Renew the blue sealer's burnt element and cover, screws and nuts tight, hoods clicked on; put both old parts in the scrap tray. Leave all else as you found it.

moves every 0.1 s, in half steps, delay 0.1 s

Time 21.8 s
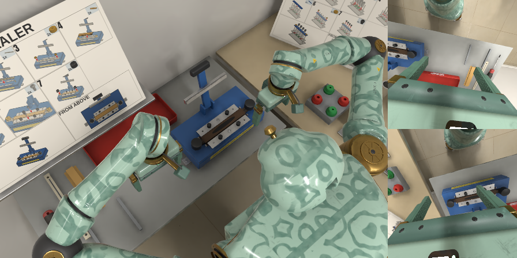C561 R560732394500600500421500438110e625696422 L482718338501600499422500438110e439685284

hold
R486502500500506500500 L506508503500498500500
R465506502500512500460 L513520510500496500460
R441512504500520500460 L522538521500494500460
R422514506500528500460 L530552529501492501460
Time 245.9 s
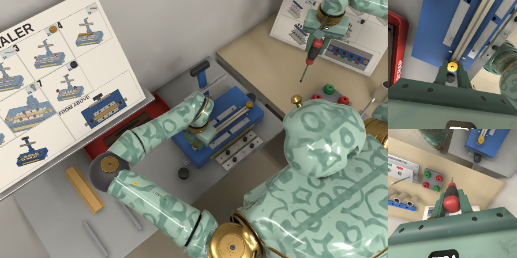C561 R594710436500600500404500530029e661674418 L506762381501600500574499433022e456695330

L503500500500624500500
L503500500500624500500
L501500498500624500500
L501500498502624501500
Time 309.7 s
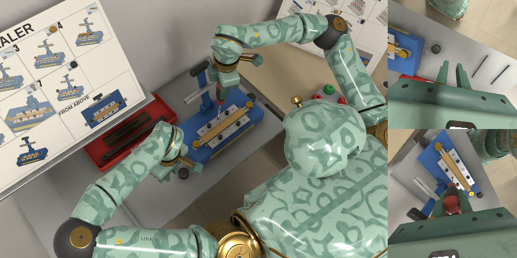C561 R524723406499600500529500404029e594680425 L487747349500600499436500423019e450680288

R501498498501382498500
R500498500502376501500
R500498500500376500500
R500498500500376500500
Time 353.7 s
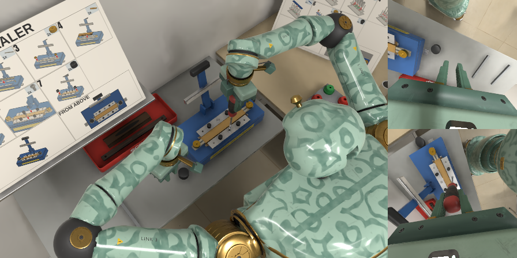C561 R532723396500600500558500419029e597679426 L487747349500600499436500423019e450680288

R503498500500376500500
R501498498500378500500
R501498498500378500500
R503498500500376500500
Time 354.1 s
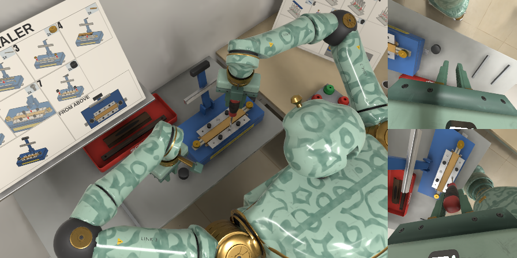C561 R533723396500600500600500494029e598676425 L487747349500600499436500423019e450680288

R503498500500376500500
R503498500499376502500
R503498500500376500500
R502498501500376500500
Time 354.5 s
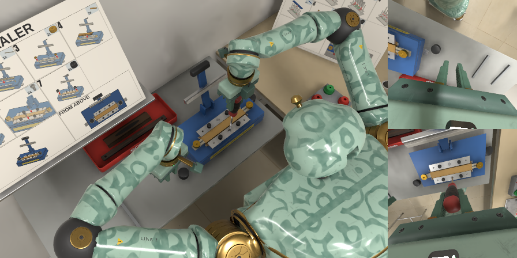C561 R533723396500600500567500575029e599674425 L487747349500600499436500423019e450680288

R500498500500376500500
R500500500500376500500
R500500500499376502500
R500498500500378500500
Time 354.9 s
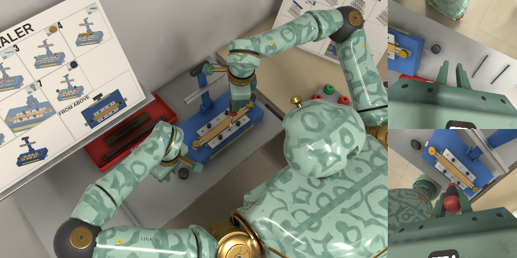C561 R533723396500600500483500598029e600672424 L487747349500600499436500423019e450680288

R500498500500378500500
R500498500500376500500
R500498500500376500500
R500498500500376500500
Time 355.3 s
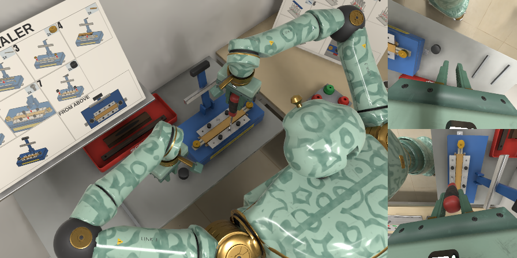C561 R533723396500600500412500548029e600670423 L487747349500600499436500423019e450680288

R501498498500376500500
R500500497500384500500
R501504498500426500500
R500508500500480500500
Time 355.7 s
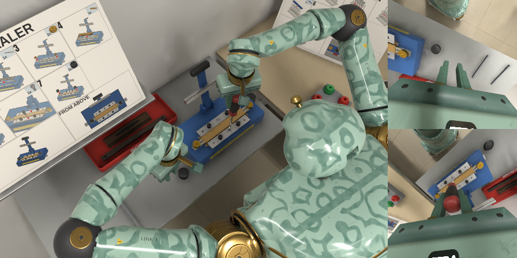C561 R533723396500600500407500463029e601669422 L487747349500600499436500423019e450680288

R502506501500542500500
R500504500500588500500
R502504501500610500500
R502504501500614500500
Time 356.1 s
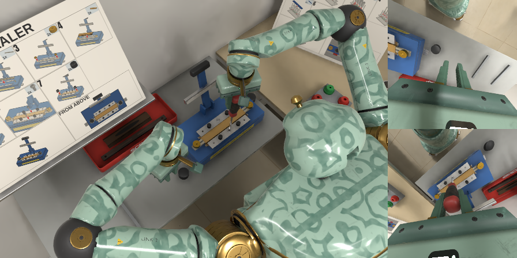C561 R533724396500600500402500481029e600670423 L487747349500600499436500423019e450680288

R503504500500616500500
R501504498501616498500
R501504498501616498500
R500504500500616500500
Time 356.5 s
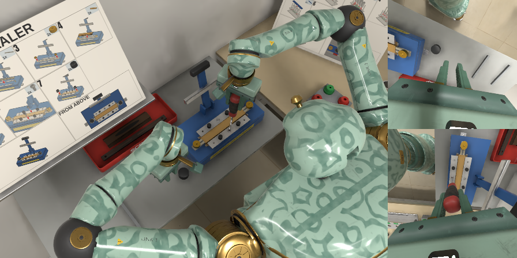C561 R533724396500600500419500559029e600671423 L487747349500600499436500423019e450680288

R503504500500616500500
R501504498500616500500e496516507
R501504498501616498500
R500504500501616498500
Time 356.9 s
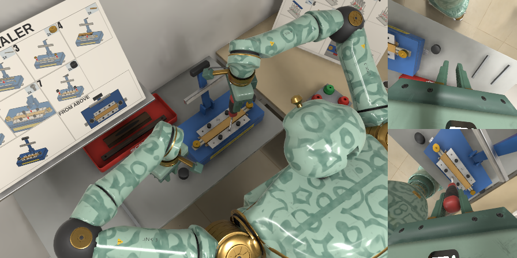C561 R533724396499600500489500599029e600672424 L488747349500600499436500423019e450680288

R500504500500616500500
R500504500500618500500
R500504500500618500500
R500504500501610498500
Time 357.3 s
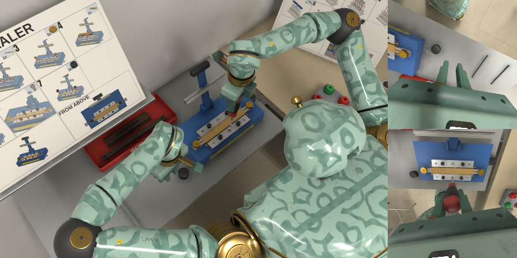C561 R533724396499600500566500576029e599675425 L488747349500600499436500423019e450680288

R500504500501572498500
R500504500500532500500
R502504501500512500500
hold
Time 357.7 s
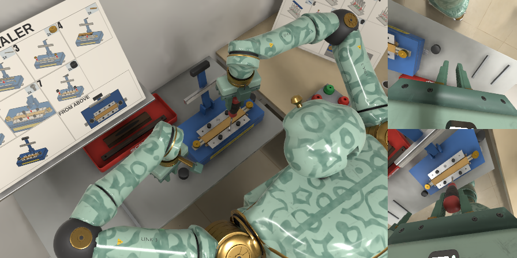C561 R533724395500600500594500535029e599676425 L487747348500600499436500423019e450680288

R500502500 L502498501500498500500
R500494500500500500500 L509488508504486493500
R500484500500494500500 L519474515507472482527
R501474498499486502500 L529458521510456472500
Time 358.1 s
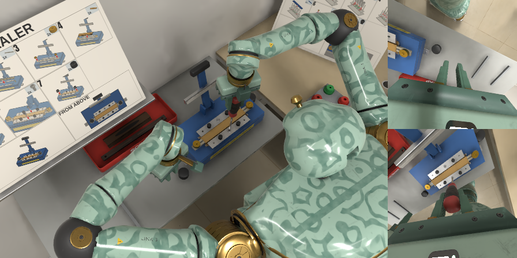C561 R533724396500600500594500535029e599676425 L488746349502600500439501420019e450680288

R499472494498474506500 L540448527509444464500
R498478493495454512500 L544442531506438455500
R496484492492434516500 L543440536502436450500
R495490488492424519500 L543436536498438449500e497510487
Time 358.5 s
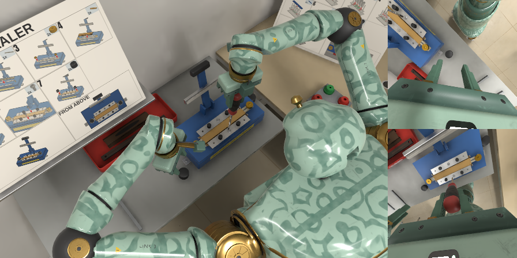C561 R532719395496600498585505553029e601674425 L495736355524596510475517405046e449683285

R494496485494422523500 L544434534495440447500e499506489
R494500482497422526500 L544430534489444444500
R494504482498422527500 L542430534485446443500
R492504481500424528500 L540444530483452445500
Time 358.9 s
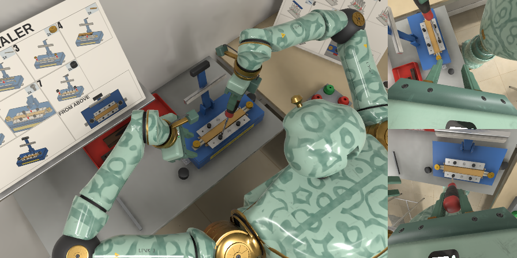C561 R531718392484598488542518589029e605678428 L504722362551583523524512404046e448685283

R492504481503424531500 L538462526484460450500
R492504481506426534500 L535484521488472461500
R492504481508426535500 L532502518492482475500
R494504482509428536500 L530516514496492486500
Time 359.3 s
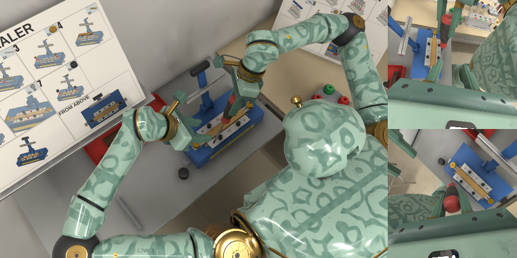C561 R529719388472594478484518597029e608684431 L512714368568566532551488415046e448687284

R494502482512428539500 L528520513
R494500482514430540500 L519516508
R494500482517432542500 L513510503
R494500482518434544500
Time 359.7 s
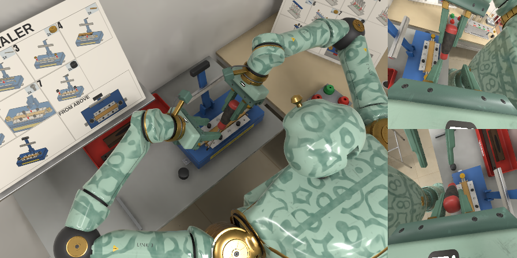C561 R528720385461587469435499576029e611691434 L517717371571562533553483417046e447688288

R494500482520436545500
R494500482523438548500
R494500482523438550500
R496500483526440550500
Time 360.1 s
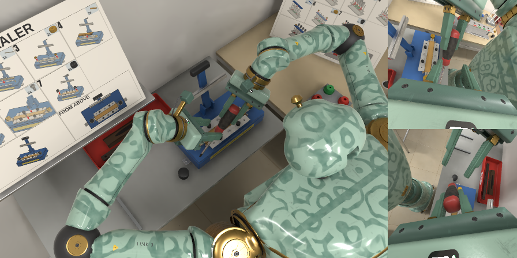C561 R526720381451578461414464537029e615698435 L518718371571562533553483417046e447688288

R496500483528444551500
R494500485526450550500
R496500483526456544500
R498498490519470531500
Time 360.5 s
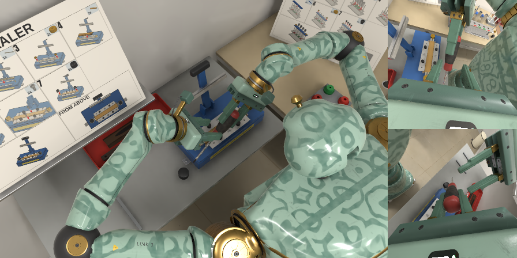C561 R525720378442566453428431493029e618706436 L518718371571562533553483417046e447688288

R499498494509484518500
R500500497502494507500
hold
hold
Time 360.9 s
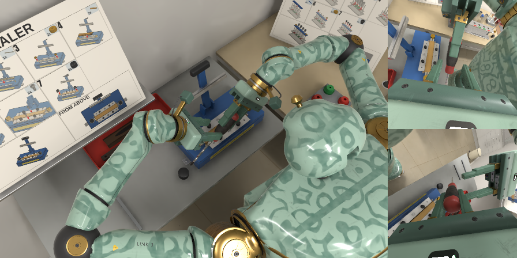C561 R524720376439561450441423476029e619709436 L518718371571562533553483417046e447688288

hold
L512510507e501494511
L527522514502500501500e502490525
L533528517
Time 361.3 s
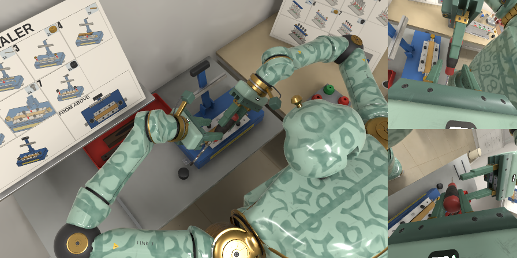C561 R524720376439562450441423476029e619709436 L519719372571562533553483417046e447688289

L531526513
R501498498 L522518508
L512508505
hold
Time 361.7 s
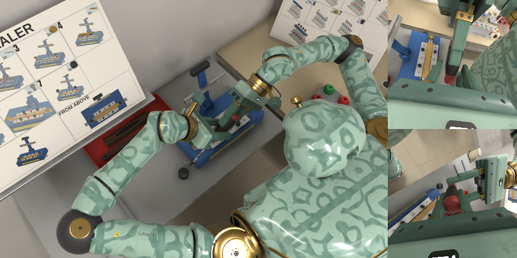C561 R524720376439562450441423476029e619709436 L525724375571562533553484417046e447687295

hold
L500500500500500500460
L500500500500500500460
R500500500500498500500 L501500498500500500468
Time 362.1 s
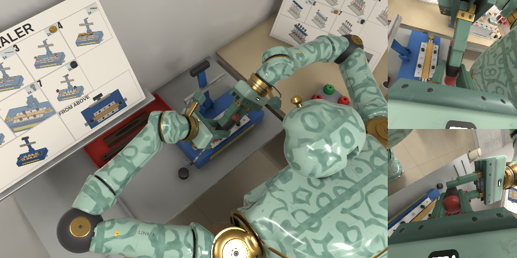C561 R524720376439562450441423476029e619709436 L525724375571562533553484417032e448687296

hold
R501498498
L501498498
hold
hold
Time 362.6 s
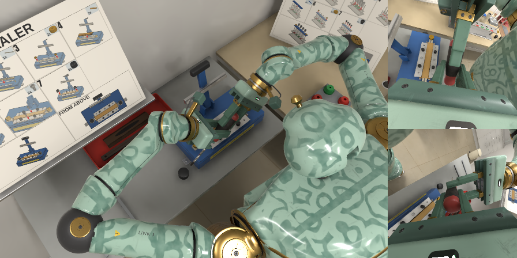C561 R524720376440562449441423476029e618709436 L525724375571562534554484417032e447687295

R501500498500500500515
hold
hold
hold
R506492505
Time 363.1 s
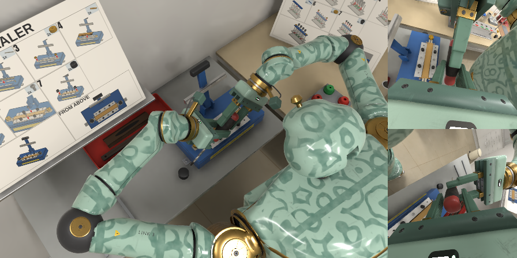C561 R524720376440562449441423476044e619709436 L525724375571562533553484417032e447687296

R519480515
R532468524
R541458532
R542462534501502496500
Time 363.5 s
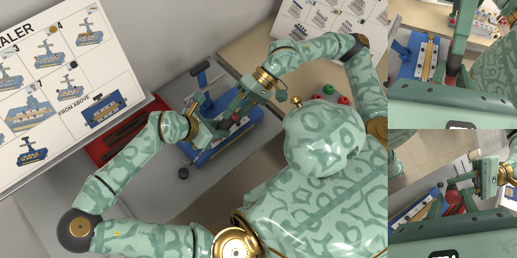C561 R529716380440562449441423476044e623708436 L525724375571562533553484417032e447687296

R534478534500508487500
R528500536499514479500 L492502494497498500500
R526522544500518469500 L477510487493494502500
R527544556501524462506 L455520476488488505500
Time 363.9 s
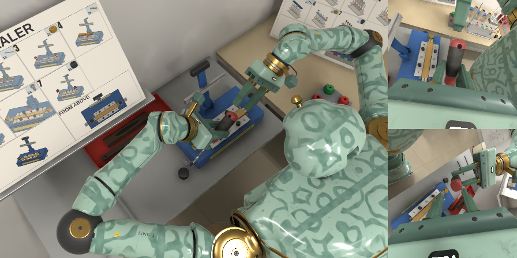C561 R536713388443568453432429481044e630704436 L524725374570563533554483418032e447687295

R527564564502528460500 L434532464482480509500
R528576573503530459500 L418538455478476511500
R529582575506532458500 L410542452475474511500e504514426
R530582577509536458500 L406542451474472512500
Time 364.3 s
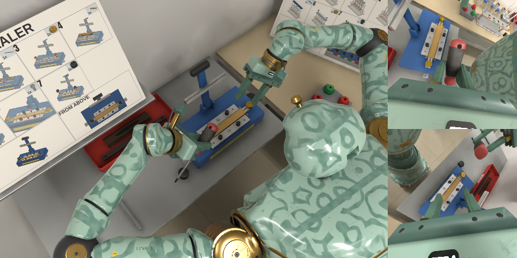C561 R542727402457583464412453497050e634702436 L510731367562571534566477429032e447690283

R533582576510538459500 L406542451476470514500
R533580576512538461500 L406542451477470512500
R533580579513540462500 L406542451480470512500
R532580581516542464500 L404542450480468512500
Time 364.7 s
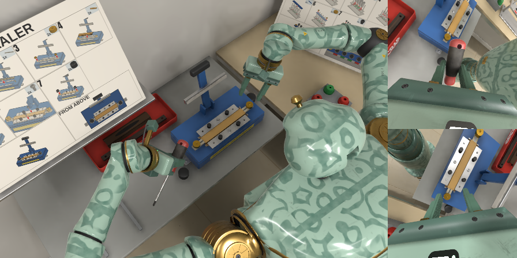C561 R549744418475594479404479520050e634701435 L490741356549581534581472449032e449696269

R530580577520542467500 L403540451480466512500
R526574566520538470500 L403540451481466513500
R519562555516530474500 L402540453483466512500
R512546539512522482500 L402538453483466512500
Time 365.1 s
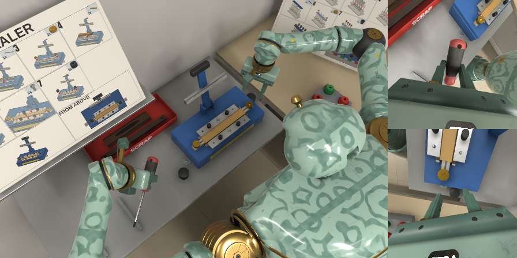C561 R555760433494600495411497545050e631702436 L470749346534588533593474473032e452704257

R506526521508512491500 L400536454485466511500
R502510507505504497500 L399532456487464513500
R502502501 L399530456488464511500
L398530457488466511500
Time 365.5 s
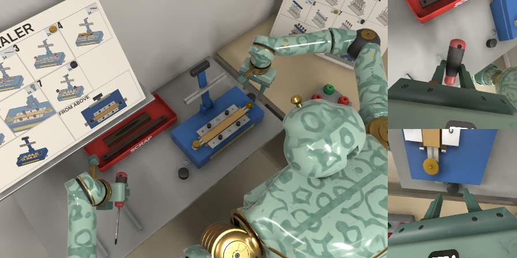C561 R556765438500600500414500552050e628703436 L449757337520593531598479499032e456709251

L398530457491466511500
L398528457493466512500
L397526459493464512500
L397528459493462512500
